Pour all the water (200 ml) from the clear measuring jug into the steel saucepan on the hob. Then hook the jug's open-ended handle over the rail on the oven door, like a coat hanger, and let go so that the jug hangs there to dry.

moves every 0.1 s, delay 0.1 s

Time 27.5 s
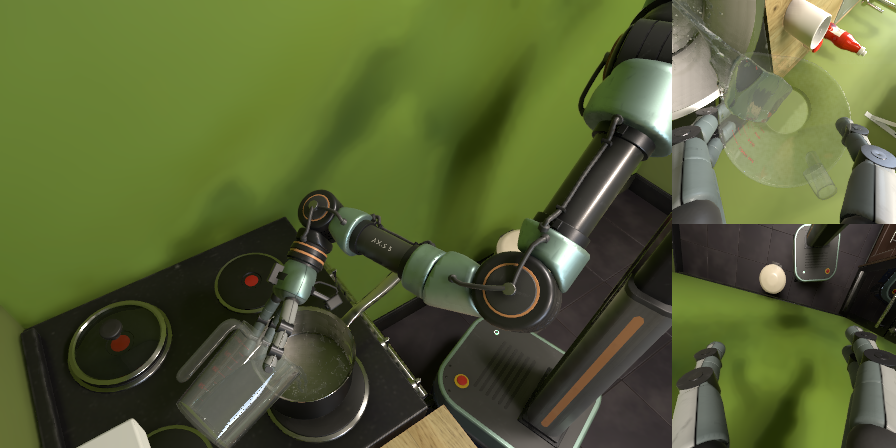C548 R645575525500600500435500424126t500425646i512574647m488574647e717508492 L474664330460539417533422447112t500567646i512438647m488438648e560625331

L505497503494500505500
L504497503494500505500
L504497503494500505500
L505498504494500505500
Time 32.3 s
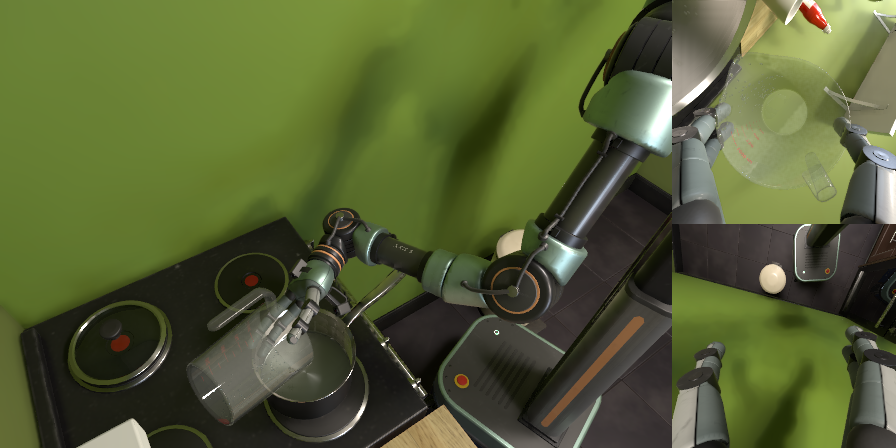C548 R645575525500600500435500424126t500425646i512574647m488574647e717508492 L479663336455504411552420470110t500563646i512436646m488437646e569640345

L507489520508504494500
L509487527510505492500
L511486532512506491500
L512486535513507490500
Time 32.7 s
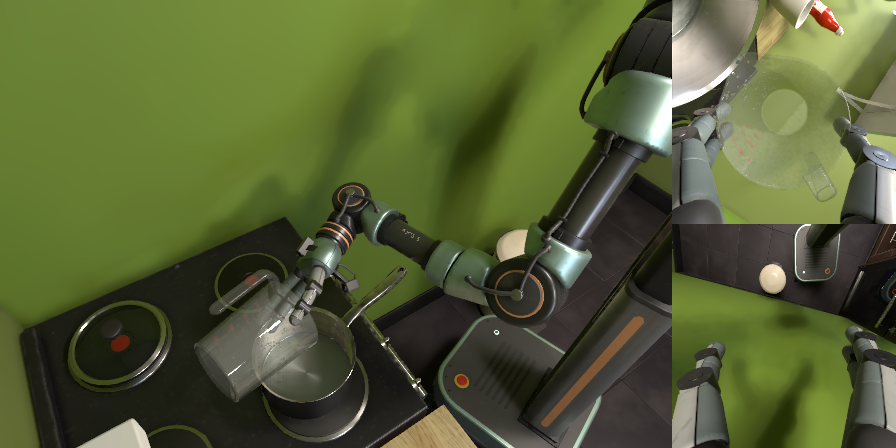C548 R645575525500600500435500424126t500425646i512574647m488574647e717507492 L482659346450521416541420455110t500564646i512436646m488437646e570639342

L514487539514507490500
L517488544514506490500
L521491547512504493500
L523492549511504496500
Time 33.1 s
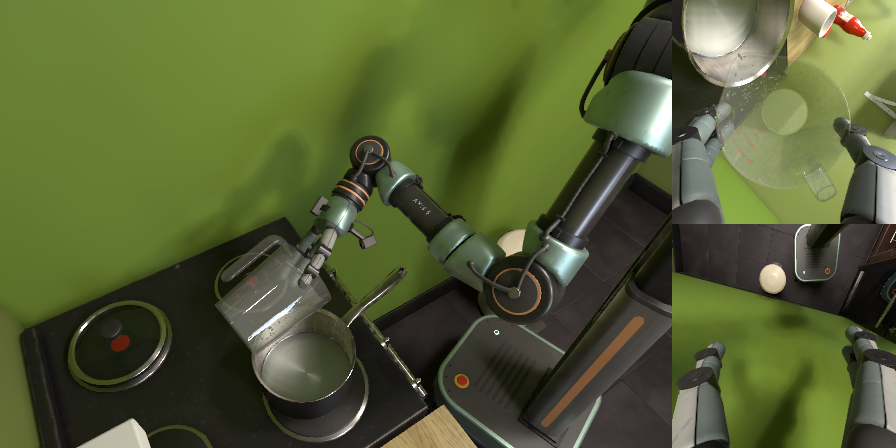C548 R645575525500600500435500424126t500425646i512574647m488574647e717507492 L488655364448543427526426438110t500564646i512436646m488437646e570642348

L525493551510504498500
L527494550510504498500
L529500548511503496500
L531507545512502494500
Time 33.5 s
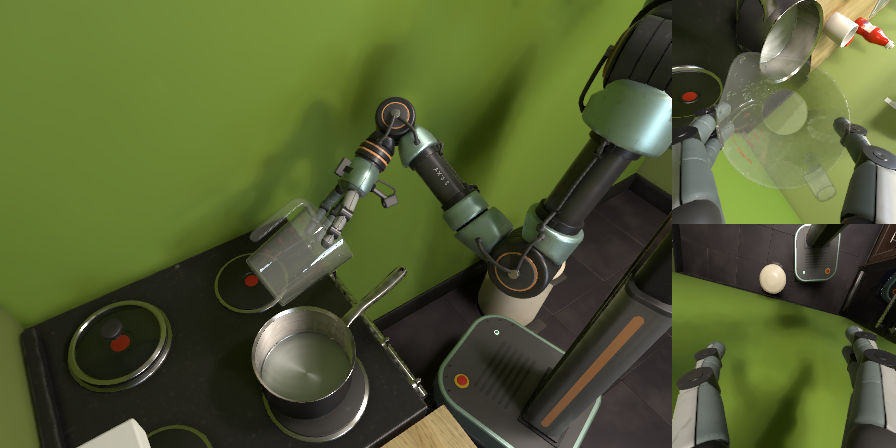C548 R645575525500600500435500424126t500425646i512574647m488574647e717507492 L498654385446557437519436426110t500564646i512436646m488437646e580651368

L533517538513501492500
L535524534513501490500
L536527531513501489500
L536528530513500489500
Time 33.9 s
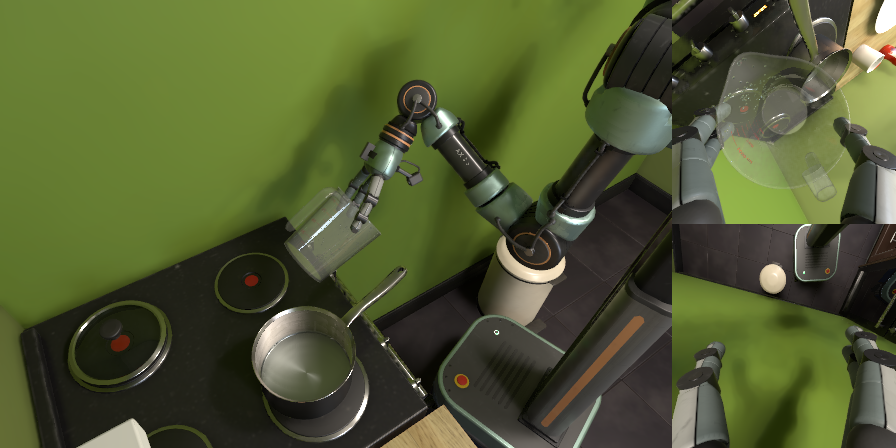C548 R645575525500600500435500424126t500425646i512574647m488574647e717508492 L512663401454574450510448415110t500564646i512436646m488437646e594653383

L535531528513500488500
L534534527513499487500
L532536522512499487500
L532540519511498486500
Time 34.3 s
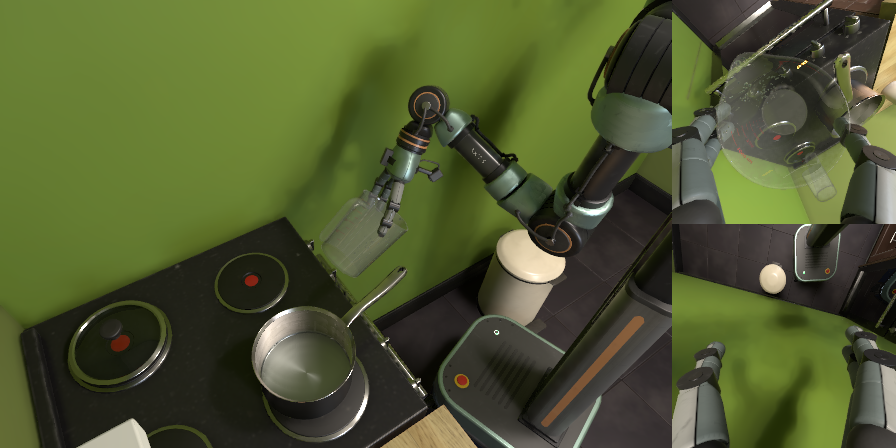C548 R645575525500600500435500424126t500425646i512574647m488574647e717508492 L526678413469588464503463407110t500564646i512436646m488437646e603653388

L529542515510498486500
L526546513508498487500
L519550509507498489500
L513552505505498491500
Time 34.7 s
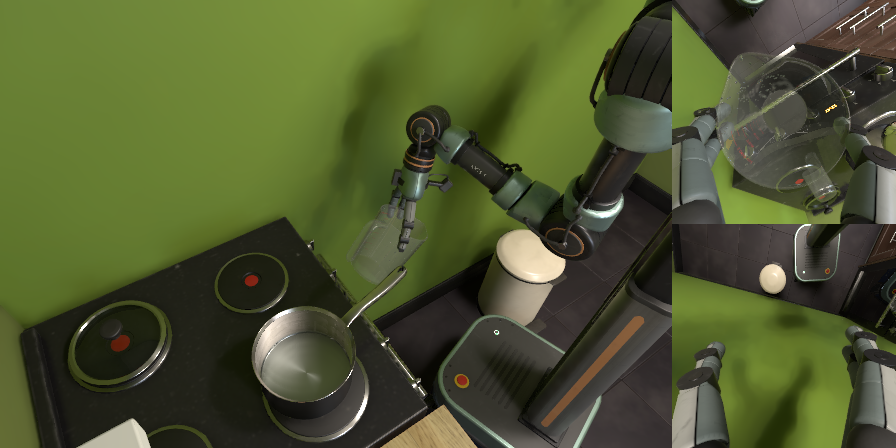C548 R645575525500600500435500424126t500425646i512574647m488574647e717508492 L537697419487596475500474403110t500564646i512436646m488437646e606653384

L508549502504499492500
L506545501504499493500
L504535501504499494500
L503523500503499496500
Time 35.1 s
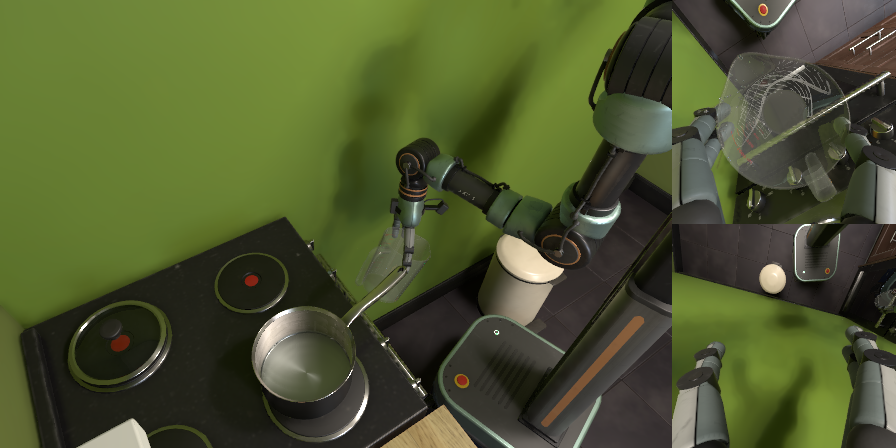C548 R645575525500600500435500424126t500425646i512574647m488574647e717507492 L540716420497598479500479402110t500564646i512436646m488437646e602654380

L502511499
L502503499
hold
hold
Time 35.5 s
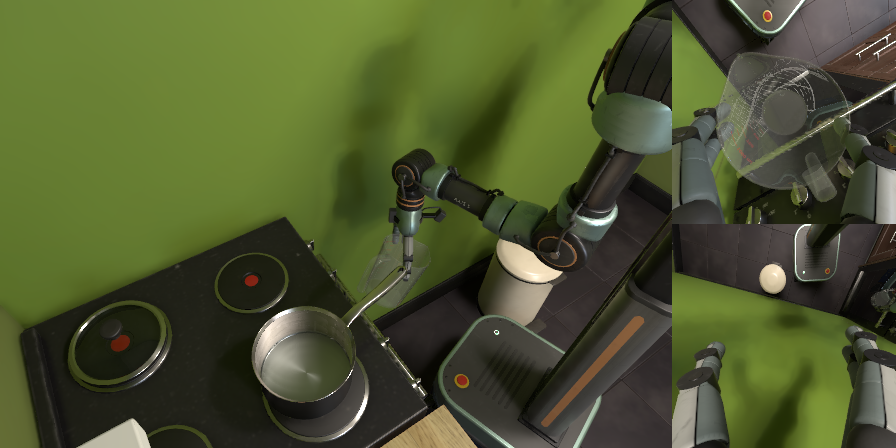C548 R645575525500600500435500424126t500425646i512574647m488574647e717508492 L541719420499598481500481402110t500564646i512436646m488437646e601654380

hold
hold
L499499499
hold
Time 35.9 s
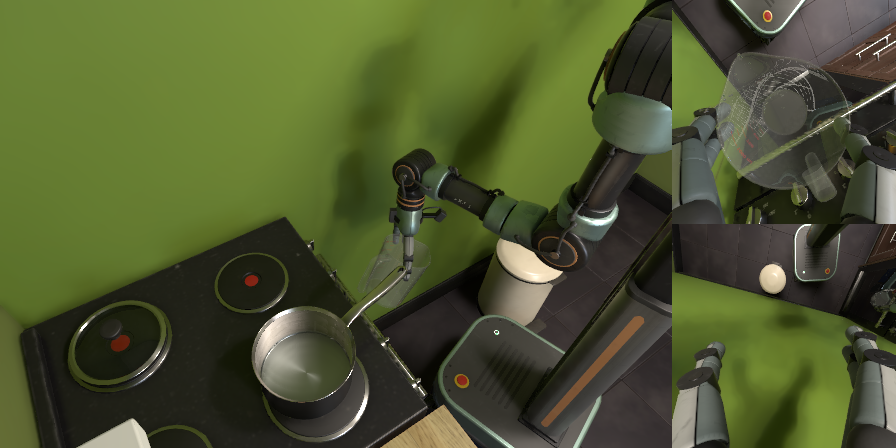C548 R645575525500600500435500424126t500425646i512574647m488574647e717507492 L541719420499598481499481402110t500564646i512436646m488437646e601654380

hold
hold
hold
hold
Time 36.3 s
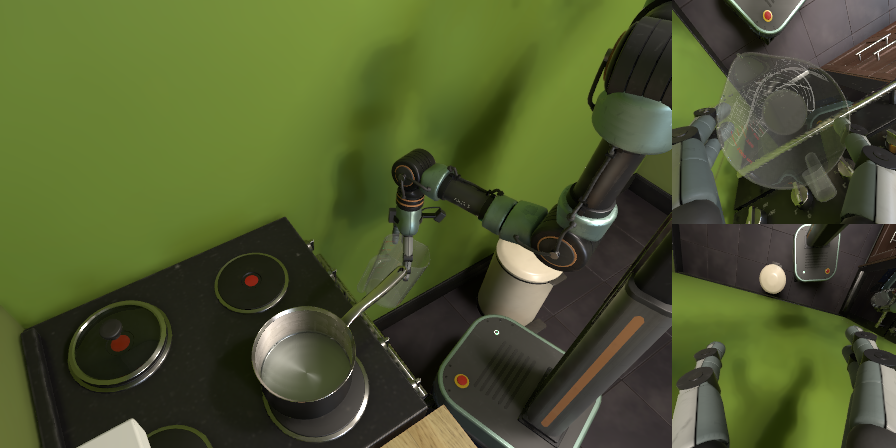C548 R645575525500600500435500424126t500425646i512574647m488574647e717508492 L540719420499598481499481402110t500564646i512436646m488437646e601654380

hold
hold
hold
L496504497
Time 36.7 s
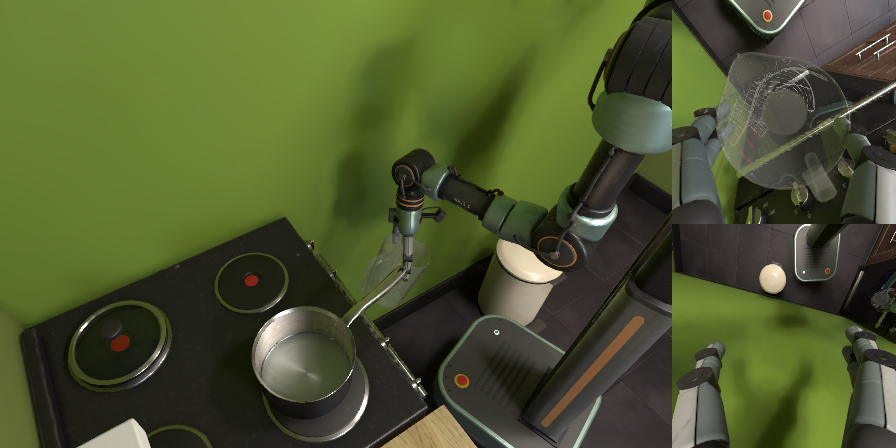C548 R645575525500600500435500424126t500425646i512574647m488574647e717508492 L540719420499598481499481402110t500564646i512436646m488437646e601654380

L492510494501500499500
L487519491501500498500t500480503i500526502m500526502
L485525490501500498500
L485528491501500499500
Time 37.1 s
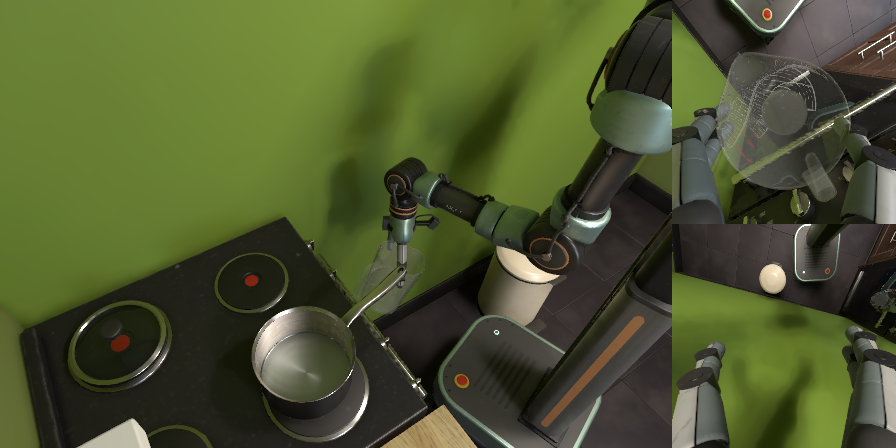C548 R645575525500600500435500424126t500425646i512574647m488574647e717508492 L536726417501598481499481402110t500564646i512436646m488437646e595654378

L488527492501500499500
L490527493501500499500
L493526494
L493525494501500500500
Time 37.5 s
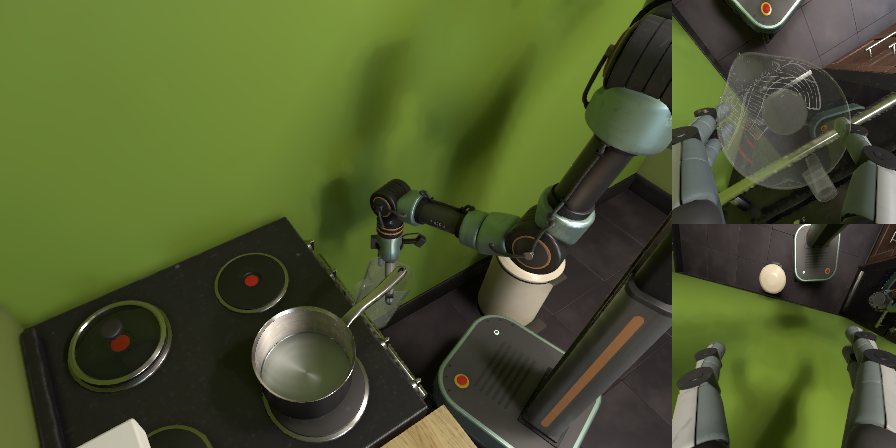C548 R645575525500600500435500424126t500425646i512574647m488574647e717508492 L531738415503598482499482402110t500564646i512437646m488437646e588653378

L493524495
L493520496
L495516496
L497508497
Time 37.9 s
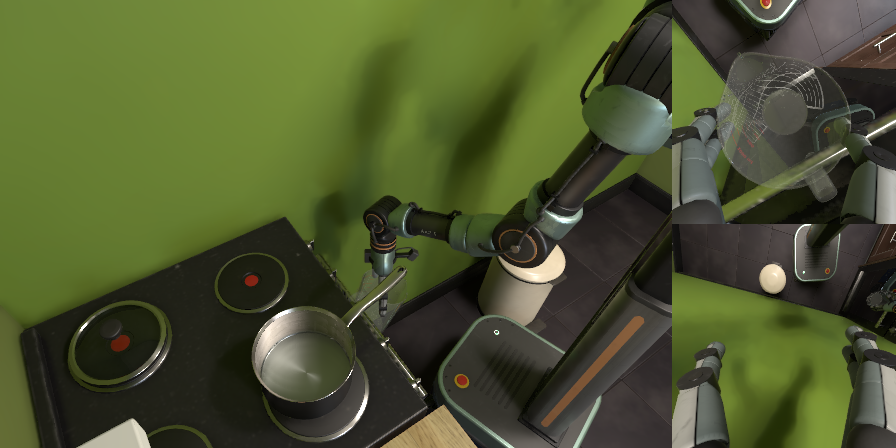C548 R645575525500600500435500424126t500425646i512574647m488574647e717508492 L529747413503599483499483401110t500564646i512437646m488437646e583652381

hold
L500499500
hold
hold
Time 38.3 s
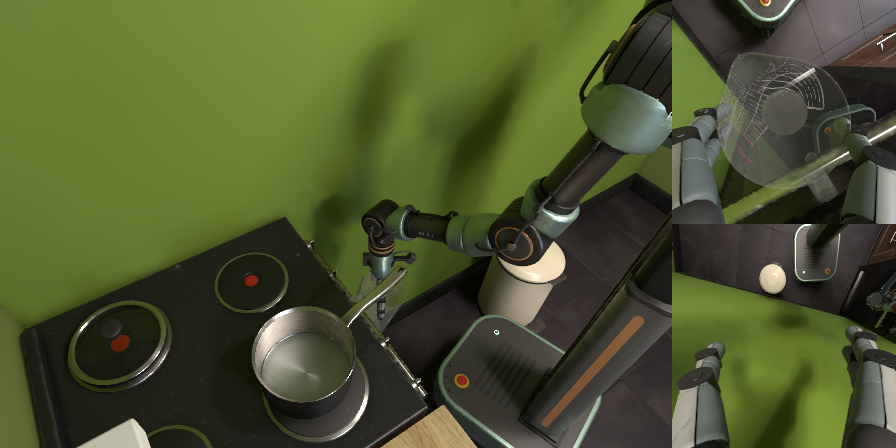C548 R645575525500600500435500424126t500425646i512574647m488574647e717508492 L528748413503599483499483401110t500564646i512437646m488437646e582652381

L501499499
L501501499
L500503499
L499503499
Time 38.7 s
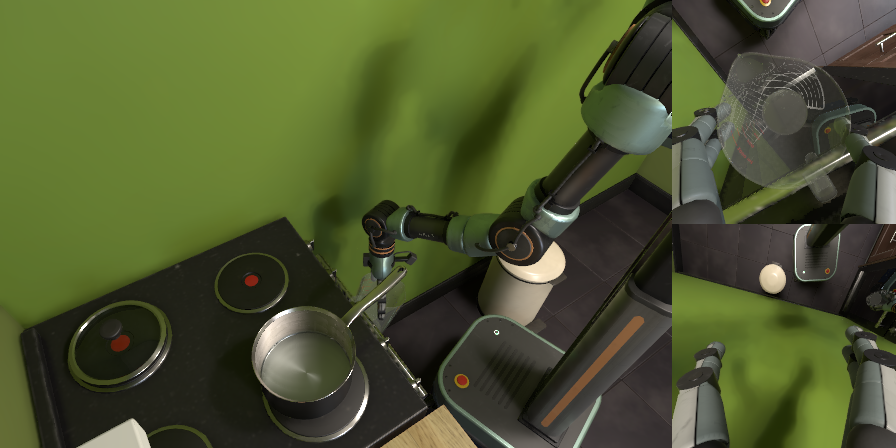C548 R645575525500600500435500424126t500425646i512574647m488574647e717508492 L528749413503599483499483401110t500564646i512437646m488438646e582652381

L500503499
L500504499
L500504499
L499503499
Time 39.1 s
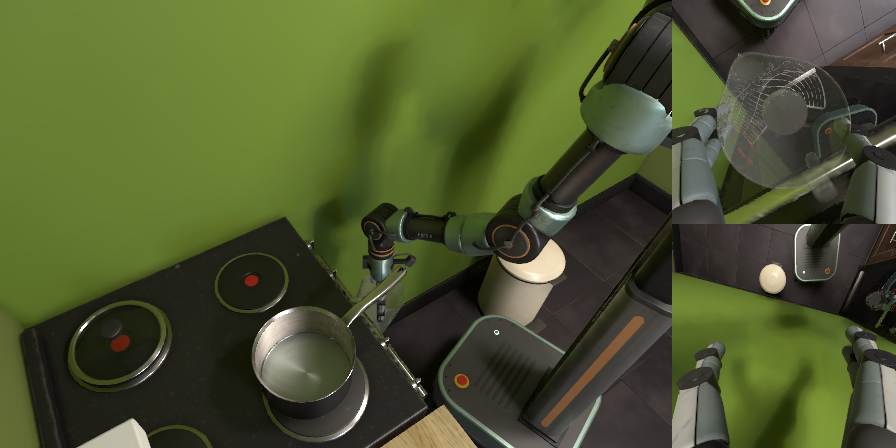C548 R645575525500600500435500424126t500425646i512574647m488574647e717508492 L528751413503599483499483401110t500564646i512437646m488437646e581651383

L500503499
L500499499
hold
hold
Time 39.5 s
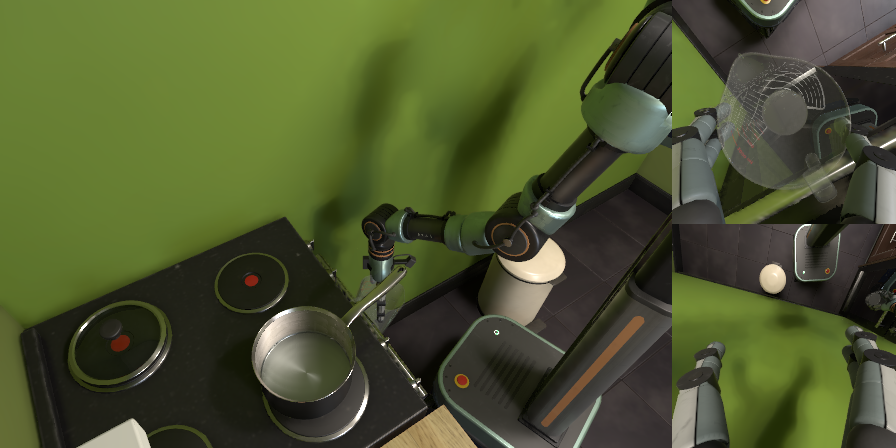C548 R645575525500600500435500424126t500425646i512574647m488574647e717508492 L528751413503599483499483401110t500564646i512437646m488438647e581651383

hold
hold
hold
Lt500483503i500521502m500521502
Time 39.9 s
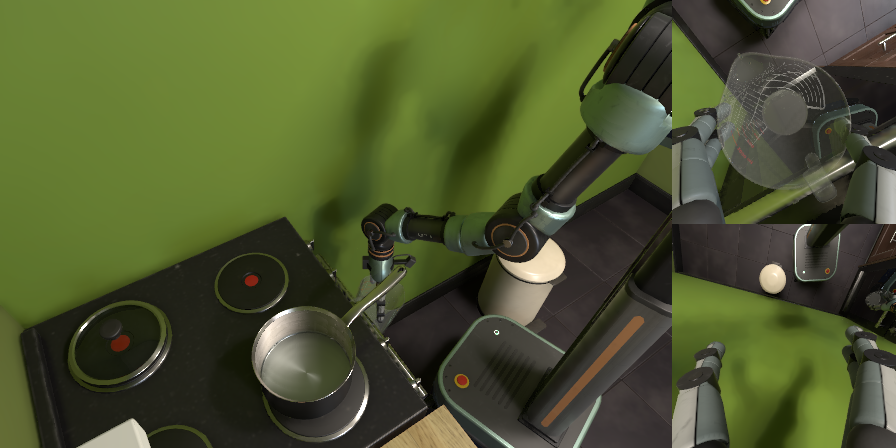C548 R645575525500600500435500424126t500425646i512574647m488574647e717508492 L528751413503599483499483401110t500564646i512437646m488438647e581651383

Lt500493502i500509502m500509502
Lt500501500i500499500m500499500
Lt500502500i500498500m500498500
Lt500503500i500498500m500498500
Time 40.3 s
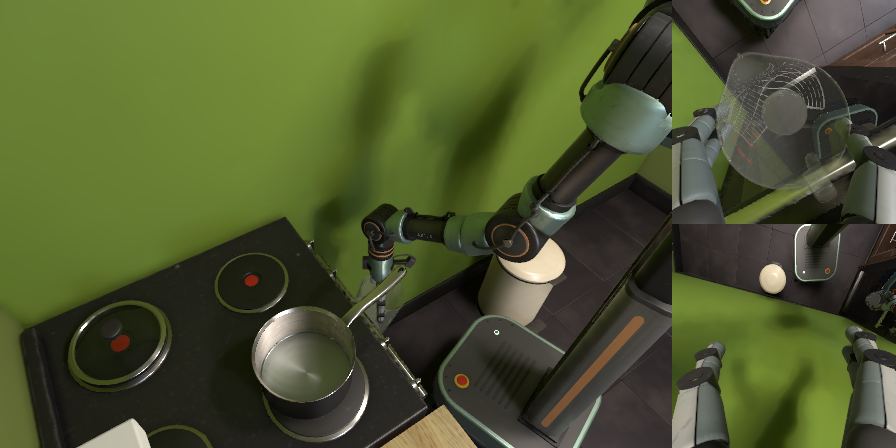C548 R645575525500600500435500424126t500425646i512574647m488574647e717508492 L528751413503599483499483401115t500567645i512434646m488435646e581651383

Lt500503500i500497500m500497500
Lt500508500i500492500m500491500
L500499500501500499500t500514496i500484495m500483495
Lt500511496
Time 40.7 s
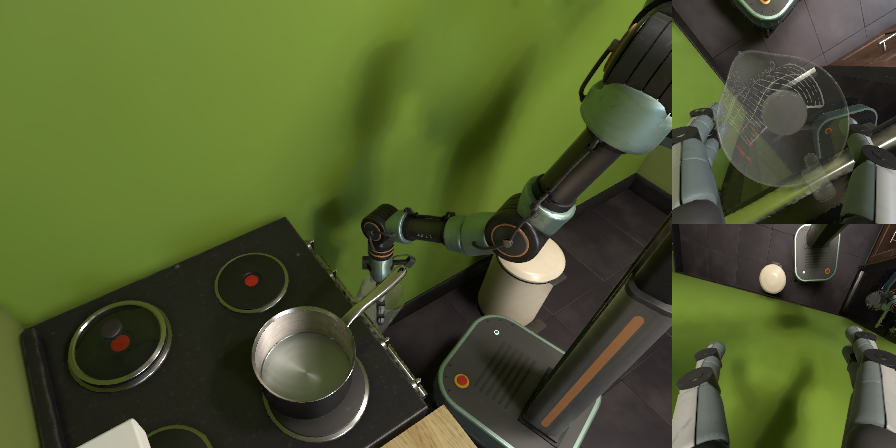C548 R645575525500600500435500424126t500425646i512574647m488574647e717508492 L528751413503599483499483401126t500573645i512427646m488428646e581651383

Lt500508496
hold
hold
Lt500501499
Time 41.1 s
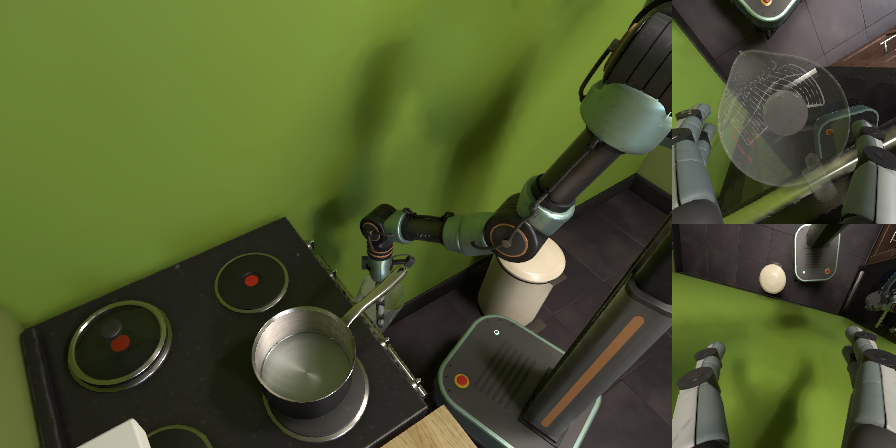C548 R645575525500600500435500424126t500425646i512574647m488574647e717508492 L528751413504599484499484401126t500584641i512417641m488417642e581651383

hold
hold
L501499499
hold
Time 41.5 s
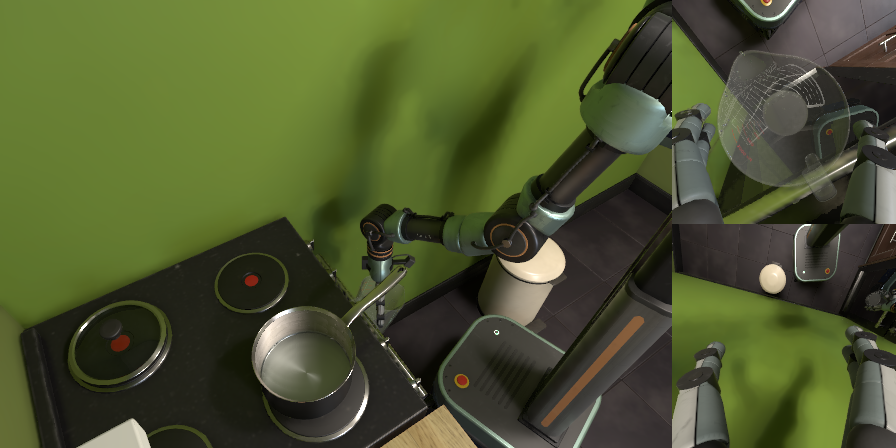C548 R645575525500600500435500424126t500425646i512574647m488574647e717508492 L528751413504599484499484401126t500584640i512417641m488417641e581651382

L501498499
hold
L500496500
L501495501
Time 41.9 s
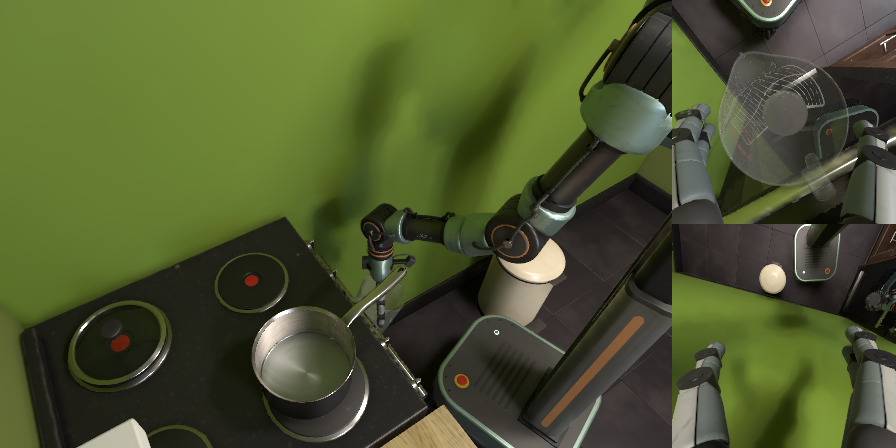C548 R645575525500600500435500424126t500425646i512574647m488574647e717508492 L528750413504599484499484401126t500584640i512417641m488417641e581652382

L501492501
L502489502
L502483503
L503478504
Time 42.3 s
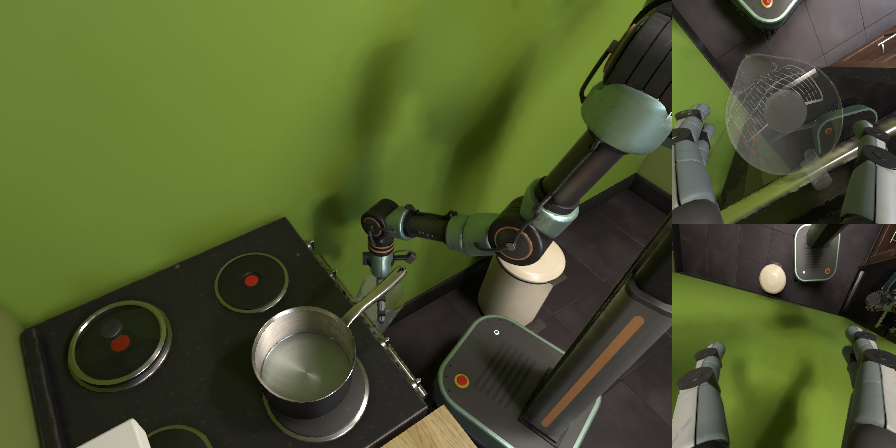C548 R645575525500600500435500424126t500425646i512574647m488574647e717508492 L528746414504599484499484401126t500584640i512417641m488417641e583652381

L503473506
L503470507
L503469507
L503469507
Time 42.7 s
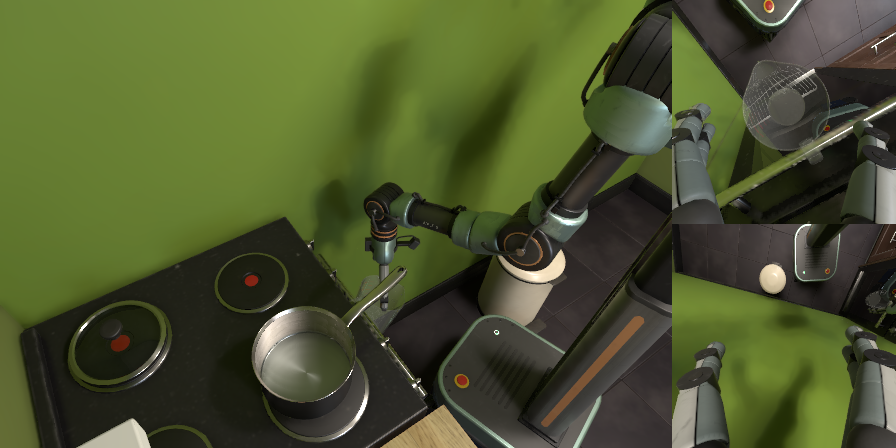C548 R645575525500600500435500424126t500425646i512574647m488574647e717508492 L529734417503599484499484401126t500584640i512417641m488417641e587653379

L503475505
L502481504
L502490502
hold
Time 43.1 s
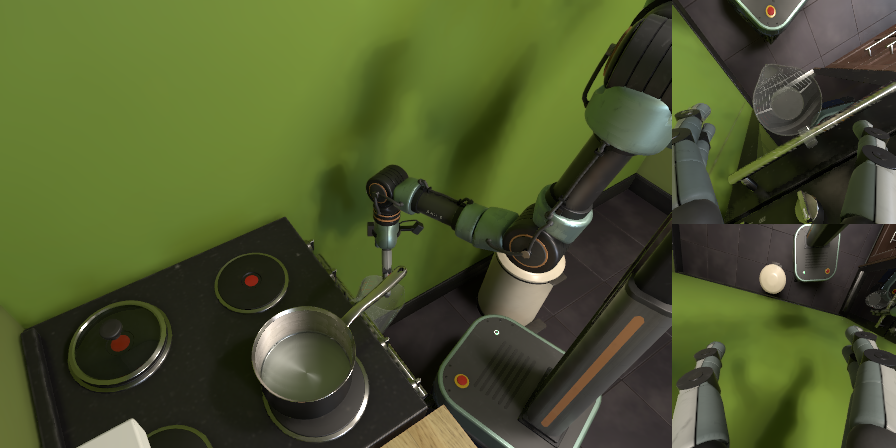C548 R645575525500600500435500424126t500425646i512574647m488574647e717508492 L530727419503599484499484401126t500584640i512417641m488417641e588653378

L500499499
hold
L500499499
hold
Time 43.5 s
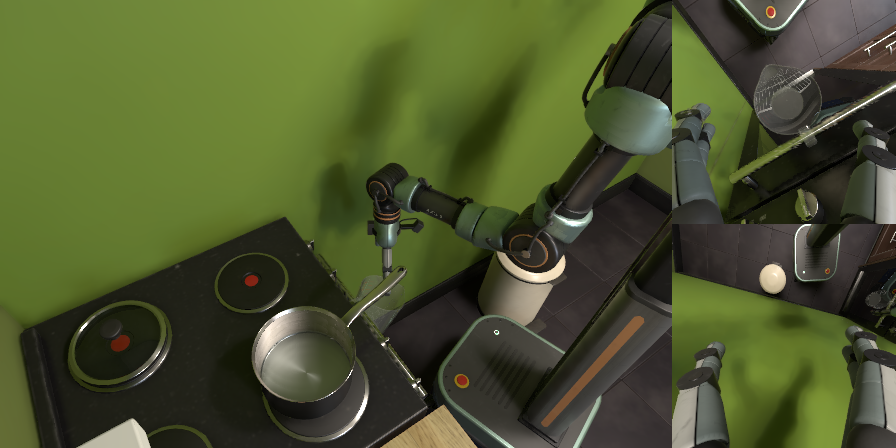C548 R645575525500600500435500424126t500425646i512574647m488574647e717508492 L530726419504599484499484401126t500584640i512417641m488417641e588653378

hold
hold
hold
hold
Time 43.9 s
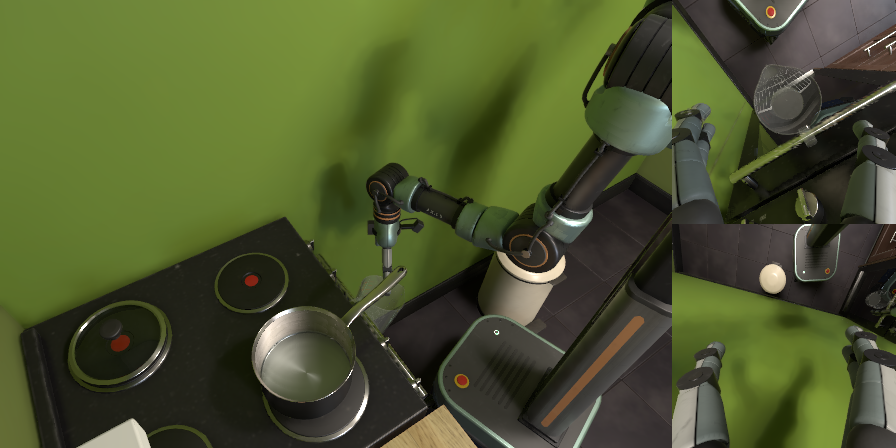C548 R645575525500600500435500424126t500425646i512574647m488574647e717508492 L530726419504599484499484401126t500584640i512417641m488417641e588653378

hold
hold
hold
hold
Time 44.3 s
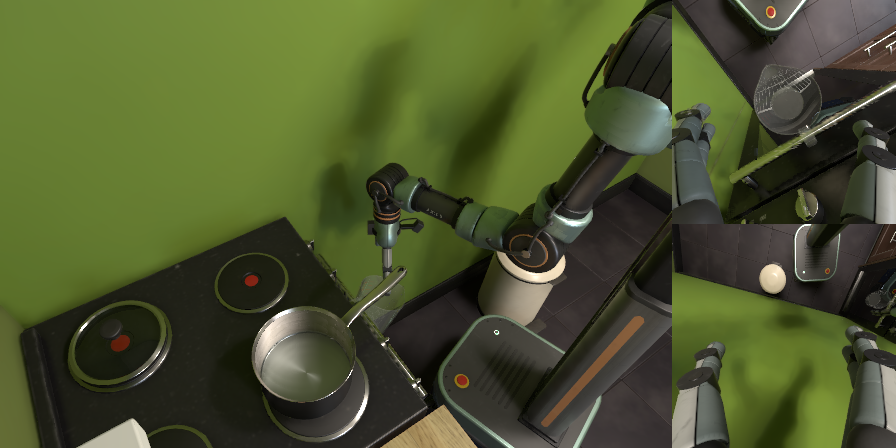C548 R645575525500600500435500424126t500425646i512574647m488574647e717508492 L530726419504599484499484401126t500584640i512417641m488417641e588653379

hold
hold
hold
hold
